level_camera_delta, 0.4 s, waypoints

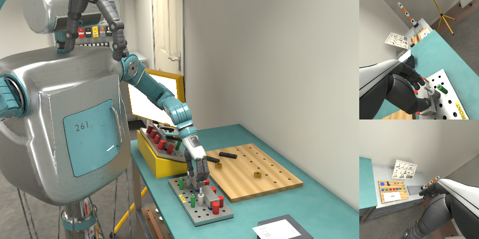R -142 107 597, 0 100 0, 84 0 -54, 96, tips 15 -12 123, 21 106 124, 4 106 125. L 46 644 1097, 2 100 -3, -56 4 82, 31, tips 16 -24 124, 24 -69 125, 6 -70 125. Base. Camera 767, -1 37 93, 100 2 0

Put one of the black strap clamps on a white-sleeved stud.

R500500500 L541502592501435501501t500500500i500501500m500500500 B500500500
